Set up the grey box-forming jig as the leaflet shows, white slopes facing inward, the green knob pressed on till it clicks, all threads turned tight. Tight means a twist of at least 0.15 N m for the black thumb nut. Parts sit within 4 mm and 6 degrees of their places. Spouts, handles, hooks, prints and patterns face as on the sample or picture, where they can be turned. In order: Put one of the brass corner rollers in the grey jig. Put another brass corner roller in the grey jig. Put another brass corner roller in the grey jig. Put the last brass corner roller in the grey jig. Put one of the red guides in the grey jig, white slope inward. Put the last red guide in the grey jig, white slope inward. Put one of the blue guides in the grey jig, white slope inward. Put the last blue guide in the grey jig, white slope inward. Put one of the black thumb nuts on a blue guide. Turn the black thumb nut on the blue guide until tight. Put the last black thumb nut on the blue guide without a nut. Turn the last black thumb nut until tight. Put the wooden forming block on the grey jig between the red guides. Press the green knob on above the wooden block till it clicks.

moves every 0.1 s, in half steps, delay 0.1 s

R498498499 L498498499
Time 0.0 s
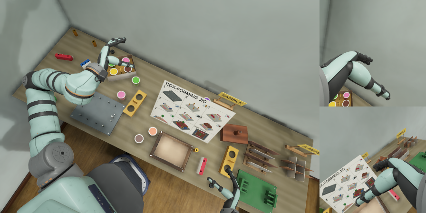C572 R574651230463545581592529526081t513490603i518589604m503590605e568632114 L486617332586534538535516408081t513510603i518411604m503410605e400648314

L498500499
L495514504497500505500
R499496497 L489536512492500512500
L480562521488500519500e469524486
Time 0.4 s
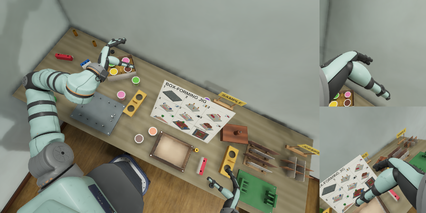C572 R574651230463545581592529526081t513490603i518589604m503590605e568632114 L485621334584539537534515407081t513510603i518411604m503410605e398650314

L471584526484502526500e459528479
L461596527481502528500e451528472
L453606525479502532500e445524467
L444606521479502532500e445516463
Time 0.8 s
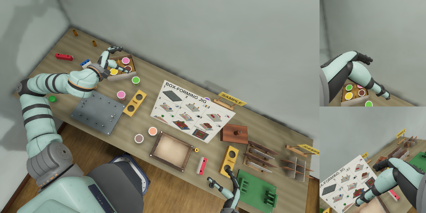C572 R574651230463545581592529526081t513490603i518589604m503590605e568632114 L477643339574560529530509405081t513510603i518411604m503410605e388657308

L438598515480500530500e442512461
L439586509483500529500e450500463
L444570505485502524500e453494464
L453552500488502519500e466490471
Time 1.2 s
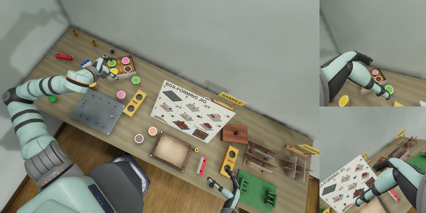C572 R574651230463545581592529526081t513490603i518589604m503590605e568632114 L464664342560577519527502404081t513510603i518411604m503410605e376659299

L467534499491500513500e480492483
L483514498496500507500e488490492
Le498496499
hold
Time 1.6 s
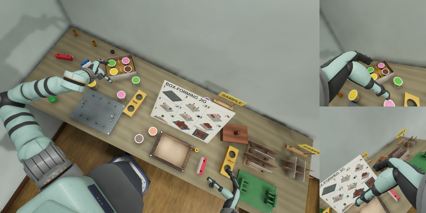C572 R574651230463545581592529526081t513490603i518589604m503590605e568632114 L459669342555582516527500404081t513510603i518411604m503410605e372658296

hold
hold
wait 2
L497494496
hold
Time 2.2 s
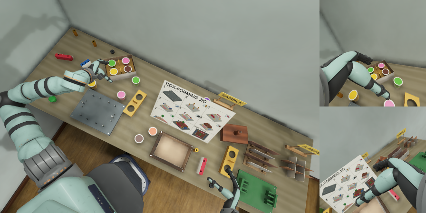C572 R574651230463545581592529526081t513490603i518589604m503590605e568632114 L459669342555582516527500404081t513510603i518411604m503410605e372658296

hold
L498496499
R496498498501500503500
R494500499503500511500
R487502500504502522500
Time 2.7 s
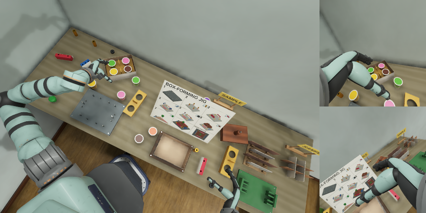C572 R573651230462544581592530526081t513490603i518589604m503590605e568632114 L459668342555582516527500404081t513510603i518411604m503410605e372658296

R481504502506504537500
R476506503510506550500
R474504502513510565500
R474500502514514577500
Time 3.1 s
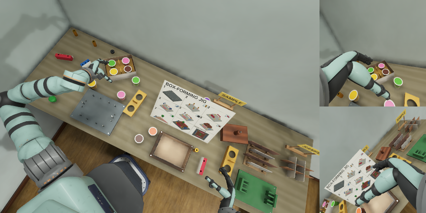C572 R569652231454525585579556525081t513490603i518589604m503590605e568635114 L459668342555582516527500404081t513510603i518411604m503410605e372658296

R478496504515516589500
R483492502516520603500e501524494
R496488500515526614500e497520489
R510486498515530623500e496526487
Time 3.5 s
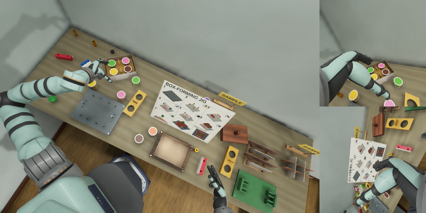C572 R565650232465483592525593527081t513490603i518589604m503590605e567639112 L459668342555582516527500404081t513510603i518411604m503410605e372658296

R525488495516534630500e494534486
R541494490514538638500e491534482 L499496497
R556506484511542643500e489534486
R567522476511544648500e487534482
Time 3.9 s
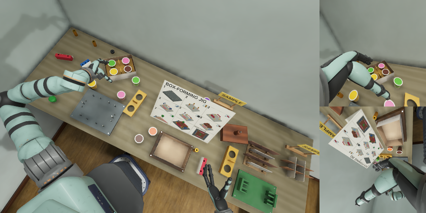C572 R574648231524464590444571543081t513490603i518589604m503590605e566646109 L459669342555582516527500404081t513510603i518411604m503410605e372658296

R573538468513546649500e484532478
R573556459513550649500
R569570450514552647500
R559582443514554642500
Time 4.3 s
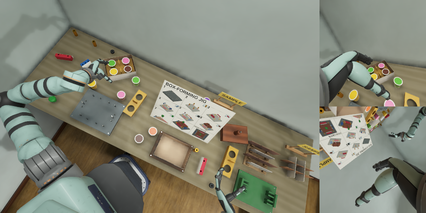C572 R592660223570515570432484572081t513490603i518589604m503590605e561653104 L459668342555582516527500404081t513510603i518411604m503410605e372658296

R543590439512554637500e476524476
R526594437513554631500e474524475
R511592436511552623500e474518475
R500584439509550613500e477514479
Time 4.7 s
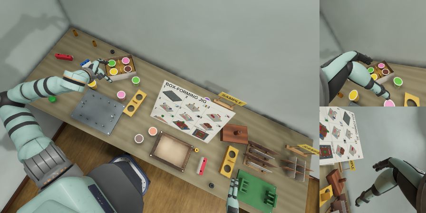C572 R600683208546574549510441580081t513490603i518589604m503590605e556657098 L459668342555582516527500404081t513510603i518411604m503410605e372658296

R489574443508548601500e477510479
R482562448508544590500e478508482
R476552454505540577500e481508485
R475540462503534564500e484504487
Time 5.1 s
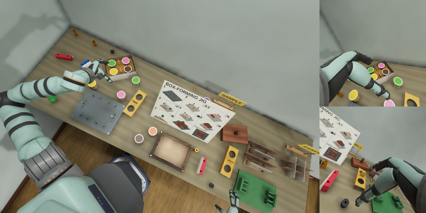C572 R596699196499588547573468561081t513490603i518589604m503590605e550659094 L459668342555582516527500404081t513510603i518411604m503410605e372657296

R477530470502526553500e488502489
R482520477502520539500e490502493
R488512485502514526500
R493504492501506512500
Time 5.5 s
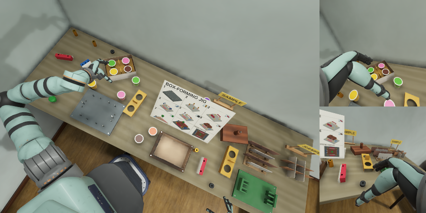C572 R591706191477583551589497545081t513490603i518589604m503590605e548660092 L459668342555582516527500404081t513510603i518411604m503410605e372657296

hold
hold
hold
R498496499500500500500
B499500502
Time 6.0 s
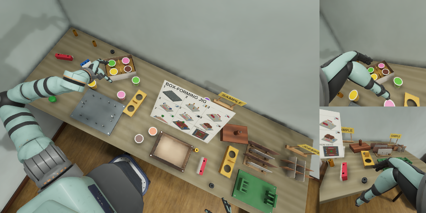C572 R590706190475582552590500543081t513490603i518589604m503590605e548659092 L459668342555582516527500404081t513510603i518411604m503410605e372657296

B495502512
B488505528
B481508543
B476510555
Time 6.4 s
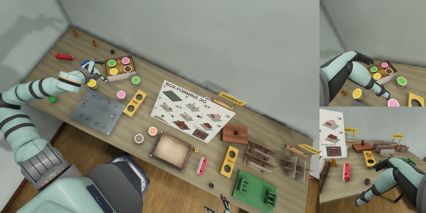C572 R587707197472582550587500549081t513490603i518589604m503590605e550659097 L448668341554582519533500405081t513510603i518411604m503410605e359658288

R492494498 B473511564
B471511568
B470511568
B472510564
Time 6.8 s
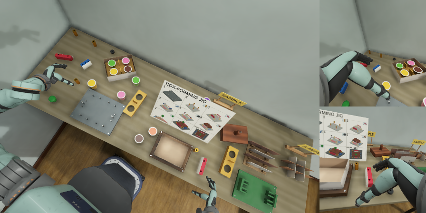C572 R570706218463582544576500565081t513490603i518589604m503590605e554659114 L404669332550582529550500414081t513510603i518411604m503410605e329658262

B476509555
B482507543
B488505529
B495502513
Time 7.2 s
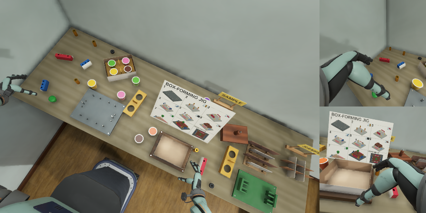C572 R554706231457582538565500576081t513490603i518589604m503590605e555659125 L373668318545582537563500422081t513510603i518411604m503410605e311658241

hold
hold
hold
hold
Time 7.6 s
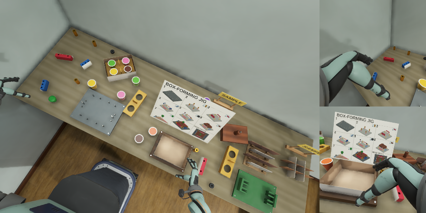C572 R554707233456582537564500576081t513490603i518589604m503590605e555659126 L372668318544582537564500423081t513510603i518411604m503410605e311657241

hold
hold
hold
hold
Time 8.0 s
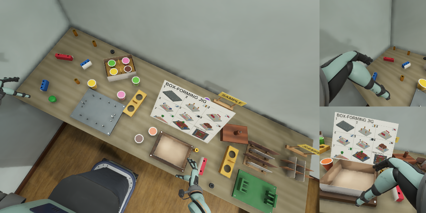C572 R553706233456582537565500576081t513490603i518589604m503590605e555659125 L372668317544582537564500423081t513510603i518411604m503410605e311657241

L503508504t500495501i500505501m500505500
L506520510t500490501i500510501m500511500
L511538522501500498500t500489501i500512501m500512500
L518554534t500488500i500512500m500512500
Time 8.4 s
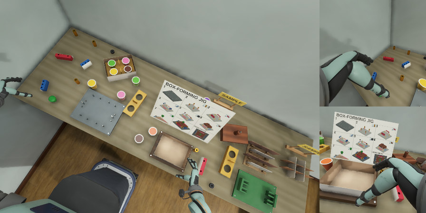C572 R553706233456582537565500576081t513490603i518589604m503590605e555659125 L373672319544582537564500423073t513503605i518419606m503418605e312658242

L524568544502500496500t500489500i500511500m500512500
L528574550504498497500t500488500i500511500m500512500e526542536
L529576553504498497500t500498500i500500499m500502500
L528574555t500488499i500507499m500503499
